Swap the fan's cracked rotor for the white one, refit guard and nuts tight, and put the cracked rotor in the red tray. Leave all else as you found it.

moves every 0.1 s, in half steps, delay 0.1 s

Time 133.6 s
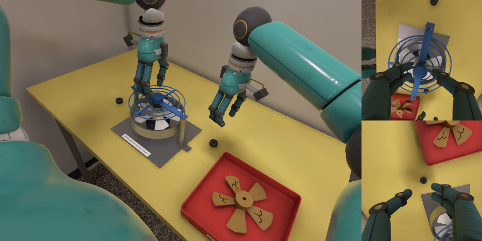C543 R533588357500600500436500424038t500472646i512527646m488527647e568545292 L480577376500600500535500594040t500529646i512472647m488472647e406515360

R491524505500424500500 L427494560498398500500
R493526503500436500500 L424504562500394500500
R494524501500446500500 L424508562500392502500
R494524501500458500500 L427516558498394502500
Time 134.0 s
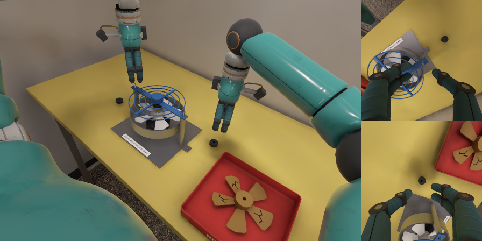C543 R532594358500600500481500402038t500472646i512527646m488527647e567549293 L463577390500600500458500591041t500530646i512471647m488471647e394521361

R496526501500466502500 L429528558500396500500
R498526502500474500500 L436546553500404500500
R498526500500480500500 L445562547500414502500
R498526500500488500500 L459574534500434502500
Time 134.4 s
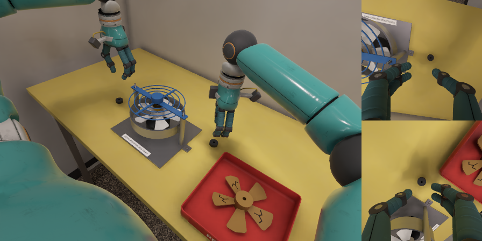C543 R531599358500600500502500400038t500472646i512527646m488527647e568553294 L449586402500600500408500539041t500530646i512471647m488471647e385533363

R500524500500492500500 L473580522502450500500
R500522500 L484574512502466500500
R500518500 L493560505500478502500
R502510500 L500540502500488500500
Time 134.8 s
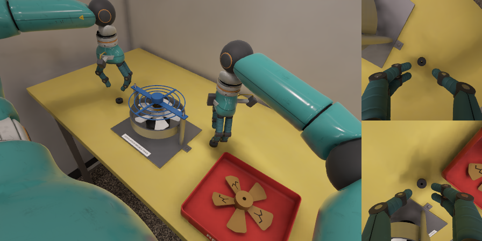C543 R531604358500600500506500400038t500472646i512527646m488527647e568556294 L445602405500600500401500511041t500530646i512471647m488471647e383540364

R502504500 L500524500500494500500
R500502500 L500514500500496500500
R500502500
R500502500
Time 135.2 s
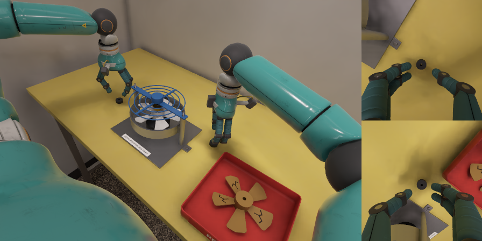C543 R531605358500600500506500400038t500472646i512527646m488527647e568556294 L445606405500600500400500508041t500530646i512471647m488471647e383539364

hold
L500500500
hold
R500504500 L500504500t500499500i500501500m500501500
R500526500e502508498 L500526500t500494498i500504499m500504499
R500548500e504518499 L500548502t500499500i500501500m500501500e508490501
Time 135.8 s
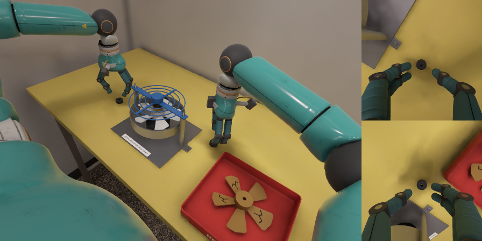C543 R531607358500600500505500400038t500472646i512527646m488527647e568557294 L445608405500600500400500508039t500528645i512472646m488472647e383538364

R502548500 L500546502i500501500m500501500
R500536500 L500536502
R500516502 L500518500
R500508500 L500508500
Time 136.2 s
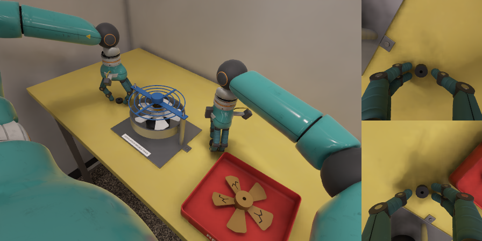C543 R531615358500600500505500400038t500472646i512527646m488527647e569560294 L445616405500600500400500508038t500528646i512473646m488473646e386537365

hold
hold
Rt500505500i500497501m500496500 L500500500t500495500i500504500m500504500
R502500500i500496501m500495500 L500500498502502500500m500505500
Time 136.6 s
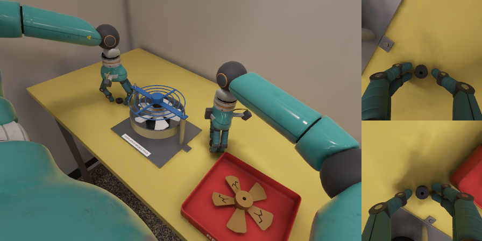C543 R531615358500600500505500400037t500472646i512526646m488527646e569561294 L445616405500600500400500508037t500528646i512473646m488474647e386536365

Rt500505500i500496500 Lt500495500i500505500m500505500
R502500498t500505500i500494500m500495500 L500500500500500500500t500495500i500505500m500505500
Rt500505500i500494500m500495500 L500500500t500495500i500505500m500505500
Rt500505500i500495500m500495500 Lt500495500i500505500m500505500
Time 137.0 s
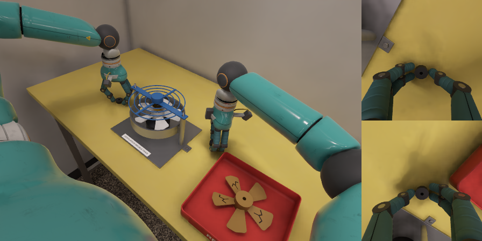C543 R531615358500600500505500400026t500478646i512522647m488522646e569561293 L445616405500600500400500508026t500522646i512479646m488479647e385537365

Rt500505500i500495500m500495500 Lt500495500i500505500m500505500
Rt500501500i500494500m500499500 Lt500499500i500505500m500502500
Rm500501500 Li500505500m500499500
Rt500505498i500498499m500497499 Lt500492497i500504498m500506498
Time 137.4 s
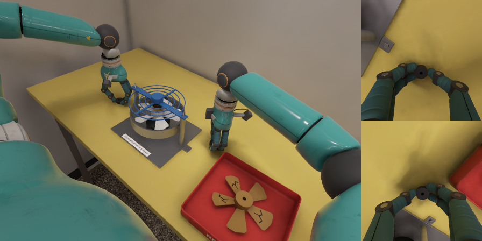C543 R531615358500600500505500400021t500480646i512516647m488520647e569561293 L445616405500600500400500508020t500520646i512483647m488481647e385537365

Rt500512496i500494497m500491497 Lt500485494i500508496m500511496
R500494502t500513495i500493497m500490497 L500494500t500484494i500509496
R500462502t500514495i500490496m500489496 L500462500
R500424500502500500500m500488496 L500426498t500487495m500511497
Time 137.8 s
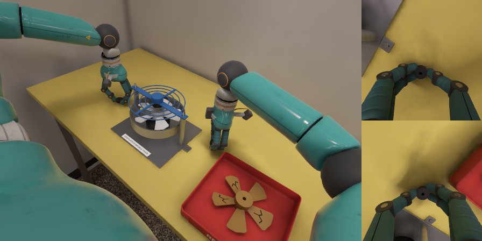C543 R531612358500600500505500400018t500483645i512516647m488519647e569559294 L445613405500600500400500508017t500517645i512483646m488482646e384538365

R498404500t500513495i500490496 L501408496i500510497m500511496
R492400499500498500500 L505402495t500485494i500511496m500512496
R482398499500496500500e477440507 L512400488t500483493i500513495m500514495e507482497
R470400500500492500500e468438510 L521402479498502500500m500515495e520452491
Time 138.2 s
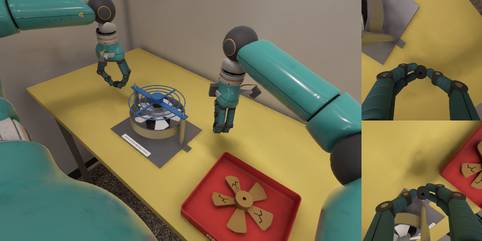C543 R529590358500600501507501400017t500483645i512516646m488518646e566548294 L447591404500600501400500509017t500517645i512483646m488482647e383539364

R448414499500486500500e457450516 L537416465498506500500t500482492i500514495m500515494
R428432498500480500500e449446515 L555430455500508500500
R420464496498478500500e445456518 L562464448500508500500
R419486498500478500500e451476517 L562486448500508500500
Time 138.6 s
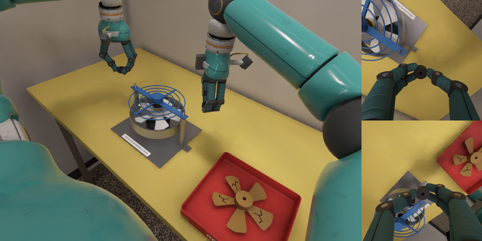C543 R517576357500600500518500402017t500483645i512516646m488518646e559539296 L455577396500600500401500513016t500517645i512484646m488483646e388527361

R434508498500482500500 L548506458500506500500
R454520499500488500500 L537516471500504498500
R476520501 L521518483
R492516501500498502500 L507516495
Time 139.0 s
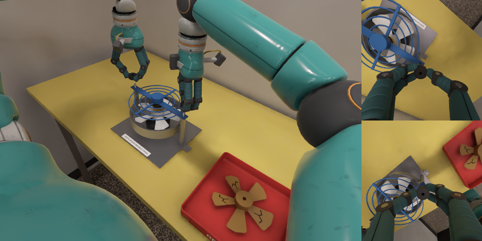C543 R504578357500600500530500405017t500483645i512516646m488518646e550537300 L465579387500600501401500517016t500517645i512484646m488483646e395519359

R498510500
L500504500
R500502500
hold
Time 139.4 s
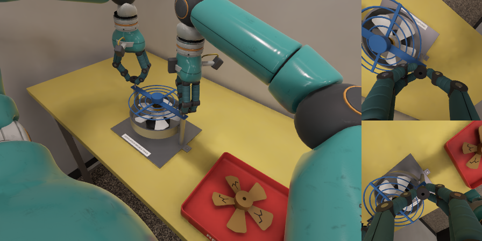C543 R504579357500600500530500405017t500483645i512516646m488518646e550538300 L465581387500600501401500517016t500517645i512484646m488483646e395520360

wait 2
R502500500
R504502501 L502502500
R504504501500500498500 L502504500
R502508498 L500508500
R500510498 L500510500
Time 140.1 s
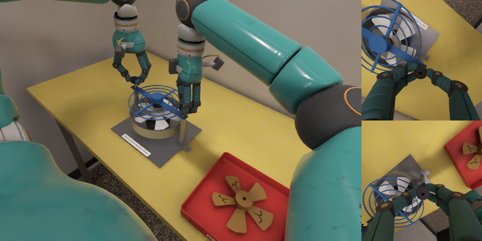C543 R505580357500600500530500405017t500483645i512516646m488518646e551538300 L466581387500600501401500517016t500517645i512484646m488483646e395520360

R500510500 L500510500
R500508502 L500510500
R500510500 L500510500
R500510500 L500510500
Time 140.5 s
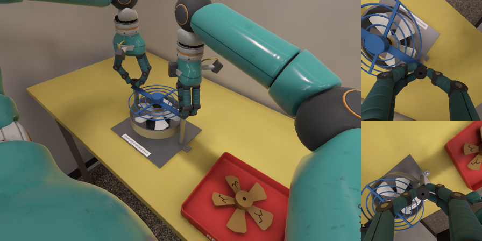C543 R505582357500600500530500405017t500483645i512516646m488518646e551540300 L466584387500600501401500517016t500517645i512484646m488483646e395520360

R500510500 L500510500
R500508500 L500508500
hold
R500500500t500516493i500489496m500486495 L500500500
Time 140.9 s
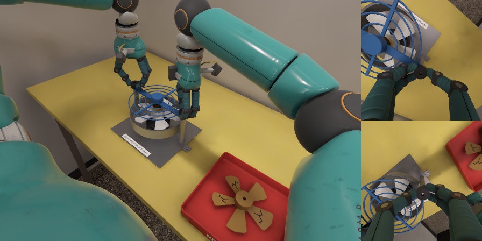C543 R505584357500600500530500405017t500483645i512515646m488518646e551540301 L466585387500600501401500517016t500517645i512484646m488483646e395520360

hold
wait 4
R502500500500502500500 L500500500500502502500t500481491i500515494m500516494
R502502500502504500500t500517493i500488496m500485495 L500502500500506502500t500480491
R502502500502508500500 L500502500500508500500
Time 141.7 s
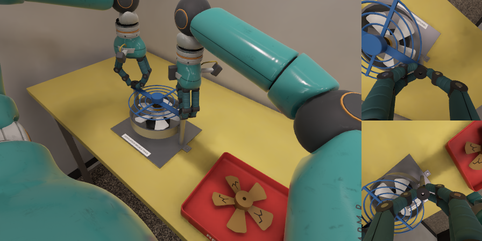C543 R505584357500600500529500404017t500483645i512515646m488518646e552540301 L466585387500600500402500519016t500517645i512484646m488483646e396520360

R500502500500516500500t500518492i500487495m500484494 L498502500500516500500
R502502500500542500500t500521490i500486494m500482493 L498502500500542500500
R502502498500568500500 L500502500500568502500
R502502498500590500500t500520491e503492496 L500502502500588502500
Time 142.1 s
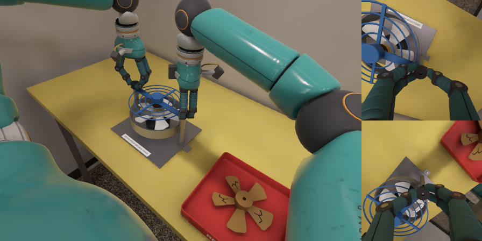C543 R505584357500600500499500400016t500483645i512515646m488518646e552540300 L466585387500600500412500547016t500517645i512484646m488483646e396521361

R500502498500602500500 L500502502500602502500
R500502498500610500500e501488496 L500502500500610500500
R500502498500610500500 L500502500500610500500
R498502498500610500500e501488496 L498502500502610502500
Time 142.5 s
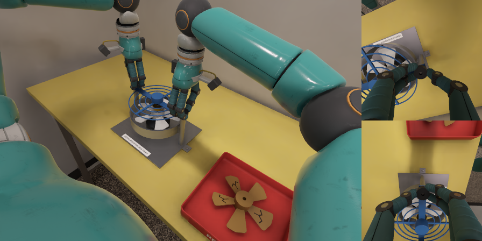C543 R505584356500600500427500432016t500483645i512515646m488518646e552538300 L466585388500600500473500596016t500517645i512484646m488483646e395523362

R498502500500610500500 L500502500502610502500
R498502500502610500500e499484496 L500502500500610502500e499512508
R498502500502610500500t500518492i500487495m500484494 L498502500500610500500
R496502499500610500500t500520491i500486495m500483494 L498502500500610500500
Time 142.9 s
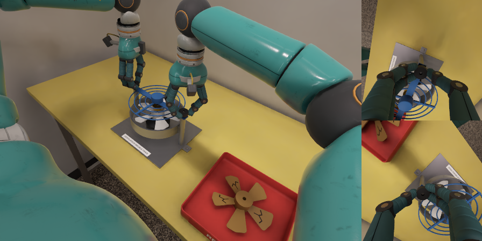C543 R505584356500600500400500508016t500483645i512515646m488518646e552535298 L466585388500600500553500585016t500517645i512484646m488483646e395525364

R496502501500610500500e495484495 L498502500502610502500
R498502502500610500500 L498502500502610502500
R497502504500610500500e495482493 L498502500500610500500
R497502504500610500500 L498502500500610500500
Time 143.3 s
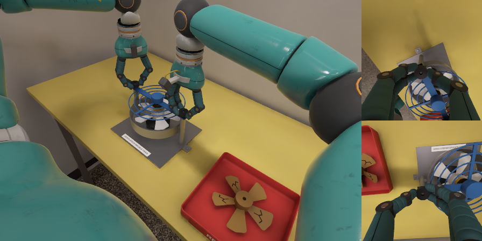C543 R504584356500600500439500579016t500483645i512514646m488517646e551531298 L467585387500600500598500518016t500517645i512484646m488484646e395526364

R497502504502610500500 L496502499502610500500
R497502504502610500500e491478495 L496502499502610502500
R499502504500610500500 L496502499500610502500
R499502506500610500500 L496502499500608500500
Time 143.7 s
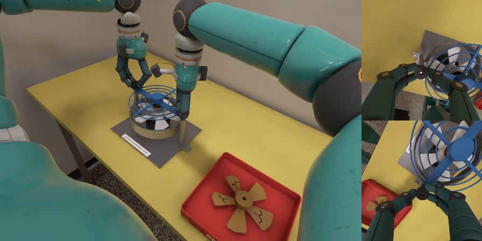C543 R504584356500600500518500598016t500483645i512514646m488517646e549527297 L467585387500600500579500438016t500517645i512484646m488484646e395527365

R499502506500610500500e491484495 L496502499500608500500
R501502504502610500500 L496502499502610502500
R501502504502610500500e489478494 L496502499502612502500
R501502504500610500500 L496502501500610502500
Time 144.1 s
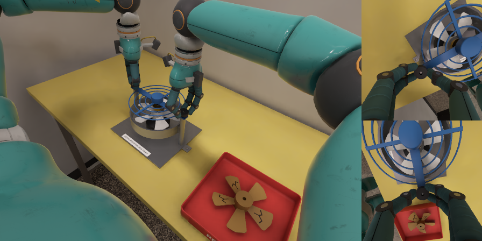C543 R504584357500600500585500553016t500483645i512514646m488517646e547523295 L467585387500600501508501400016t500517645i512484646m488484646e395528365

R501502504500612500500e485478494 L496502501500610502500
R503502505500610500500 L496502501500610500500e495512503
R504502503500600500500 L496502501500602500500
R502500502500564500500 L496502501500564500500
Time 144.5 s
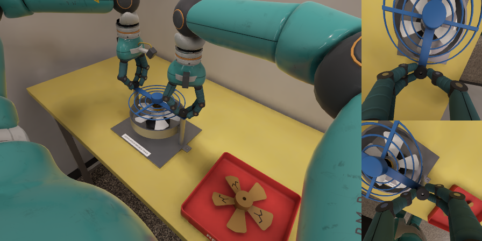C543 R504584357500600500599500483016t500483645i512514646m488517646e544520294 L466585387500600500439500420016t500517645i512484646m488483646e394529365

hold
R502502502502504500500
hold
hold
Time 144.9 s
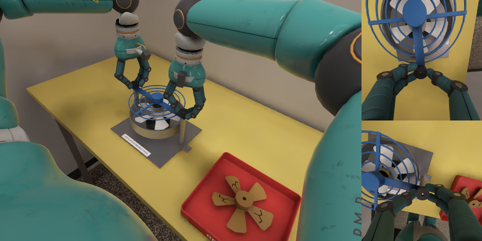C543 R504584357500600500594500465016t500483645i512514646m488517646e544518294 L466585387500600500426500433016t500517645i512484646m488483646e394529365

R500500500500496500500t500516493i500490496m500487495 L498502502500496502500t500485494i500512496m500512496
R500500498500492500500t500506498i500497499m500496499 L500500500500492502500t500495498i500504499m500504499
R500498498500478500500t500499500i500501500m500501500e500496498 L500500500500480500500t500501500i500499500m500499500
R500498498500460500500t500498500i500502500m500502500 L500498500500460500500t500502500i500498500m500498500
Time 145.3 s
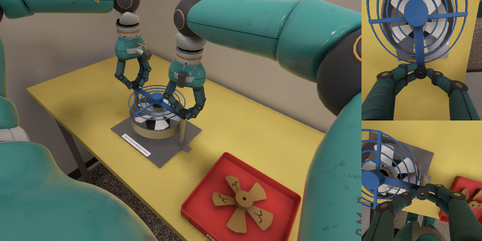C543 R504584357500600500596500472018t500481646i512515646m488518646e544518294 L466585387500600500431500428018t500518645i512483646m488482647e394529365

R498498498500432500500t500497500i500503500m500504500 L500498500500430500500t500503500i500497500m500497500
R500498498500406500500t500497500i500504500m500504500 L500500502500404500500t500504500i500496500m500497500
R500500500500394500500t500493500i500509500m500507500e511520510 L500500502500394500500t500507500i500493500m500494500
R500502500500392498500t500493499m500504500 L500500500500392498500i500493500m500495500e500502502
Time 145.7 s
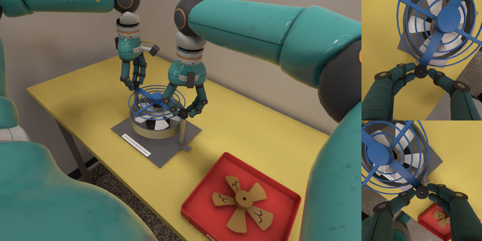C543 R504584357500600500593500536028t500477646i512520646m488523646e547522295 L466585387499600500489500401027t500523645i512478646m488478647e395528365

R498500500500392498500t500496499i500505500 L500500500500390498500i500496500
R500500500500390500500t500499500 L500500500498388498500
R500500500498392500500e509522505 L502500500498390500500
R500500500498392500500 L502500500500390500500
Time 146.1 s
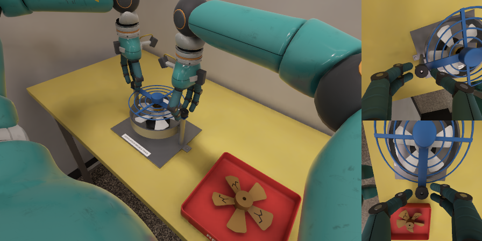C543 R504584356500600500538500593035t500473645i512525646m488525646e549526296 L466585387500600500566500425035t500526645i512474647m488475647e395528365

R498500500500390500500e505516505 L500500500500390500500
R500500500500392500500 L500500498500392500500
R500500500500392500500 L500500498500390500500
R500502500500390500500e505516505 L500500500500390498500
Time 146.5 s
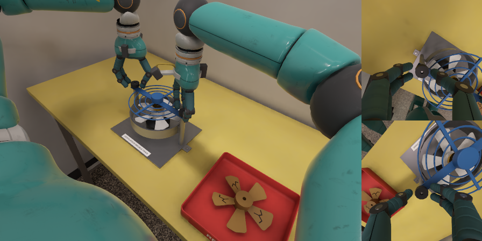C543 R504584356500600500457500590035t500473646i512525646m488525646e550531298 L466585387499600500600501499035t500526645i512474647m488475647e395526364

R500502500500390500500 L500500500500390498500
R500500500500392500500 L500500500498390500500
R500500500500392500500e501512504 L500500500498392500500e500496498
R500500500500392498500 L500500500500392500500
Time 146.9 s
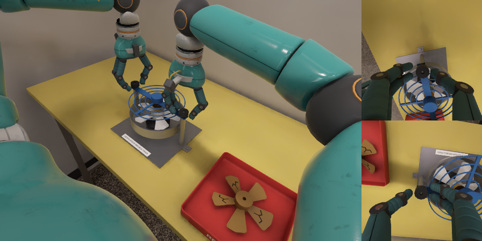C543 R504584356500600500408499539035t500473646i512525646m488525646e551534298 L466585387500600500575500566035t500526645i512474647m488475647e395525363

R500500500500392498500 L500500500500390500500
R500500500498390500500e499512504 L500500500500390500500
R500500500500392500500 L500500500500392500500
R500500500500392500500 L500500500500390498500
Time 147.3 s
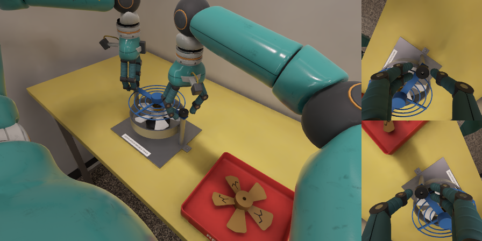C543 R504584356500600500413500450035t500473646i512525646m488525646e552537299 L466585387499600500492500600035t500526645i512474647m488475647e396523362

R500500500500392500500e499512504 L500500500500390498500e500496498
R500500500500392500500 L500500500498390500500
R500500500500392500500 L500500500498390500500
R500502500500400500500e500506502 L502500500500400498500
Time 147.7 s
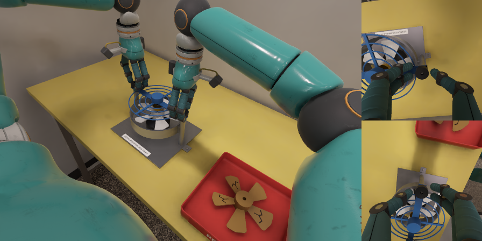C543 R504584356500600500468500405035t500473646i512525646m488525646e552539300 L466585387499600500427500569035t500526645i512474647m488475647e396522362

R500502500500436498500 L500500500500436498500
R500498500500478498500 L498500500500478500500
R500498500500496500500 L500500500
hold
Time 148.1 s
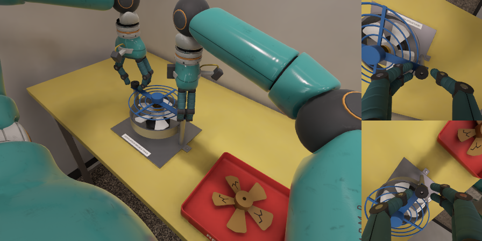C543 R504584356500600500507500400035t500473646i512525646m488525646e552540300 L466585387500600500407500536035t500526645i512474647m488475647e396520360

Rt500504500i500496500m500496500 Lt500496500i500504500m500504500
Rt500505500 Lt500495500i500505500m500505500
Rt500505500i500496500m500496500 Lt500495500m500505500
Rt500505500i500496500m500495500 Lt500495500i500505500m500505500
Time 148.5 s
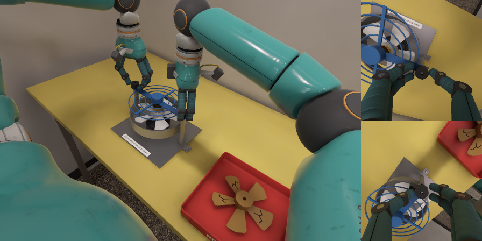C543 R504584356500600500506500400029t500477646i512522646m488522646e552540300 L466585387500600500407500536028t500523645i512478647m488478647e396520360

Rt500505500i500496500 Lt500501500i500505500m500505500
Rt500501500i500496500m500496500 Lt500501500i500505500m500505500
Rt500499499i500496500m500495500 Li500505500m500505500
Ri500496500 Li500505500m500505500
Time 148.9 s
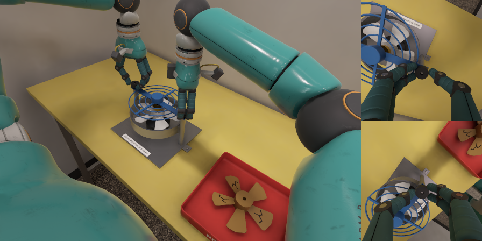C543 R504584357500600500506500400022t500479646i512518646m488518647e552540300 L466585387500600500407500536023t500523646i512483647m488483647e396520360

Ri500495500m500501500 Li500505500m500500499
Rt500505499i500498499m500497499 Lt500498499i500501499m500502499
Rt500513496i500493497m500491497 Lt500490497i500505498m500507497
Rt500517495i500490496m500488496 Lt500484494i500510495m500513495
R500500500500506500500t500515495 L498500500500506500500i500511496
R500500500500534500500i500489496m500488496 L500500500500534500500t500486495i500511496
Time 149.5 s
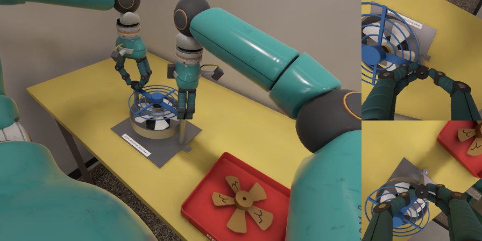C543 R504584356500600500506500400019t500480645i512516646m488516646e552540300 L466585387500600500407500536019t500521645i512485646m488485646e396520360

R500500500500568500500 L500498500500566500500
R500500500500592500500 L500498500500592500500m500512496
R500500500500604500500e499484496 L500498500500604500500t500486495
R498500500500610500500 L500500500502610500500
